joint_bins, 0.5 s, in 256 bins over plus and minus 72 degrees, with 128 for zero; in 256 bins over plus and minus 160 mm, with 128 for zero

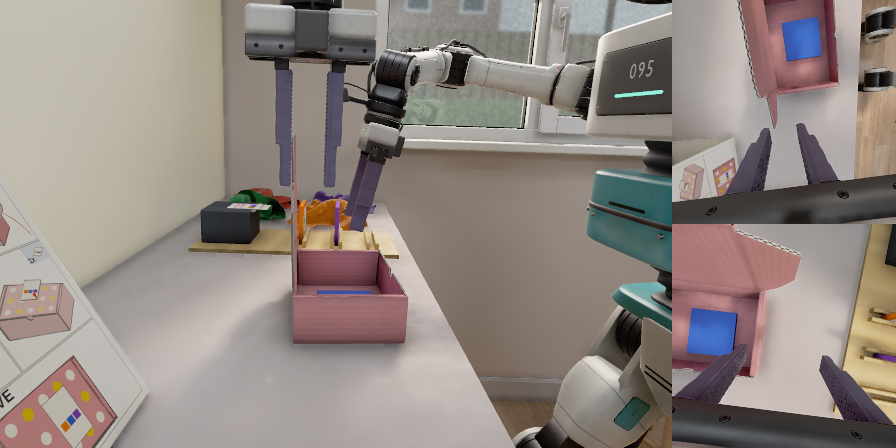R joints 105 35 -106 99 88 -75 63, 525 -153 115, 23 -1 -97, 2 -100 1, 102. L joints 104 15 -91 49 98 -101 -53, 601 151 222, 1 -1 -100, -100 -5 -1, 36. Torso joints 324. Camera 584 652 277, -3 -98 -21, -100 3 3

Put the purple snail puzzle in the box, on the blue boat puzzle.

130 176 120 167 89 142 132 203 128 128 128 128 128 128 128 72 128
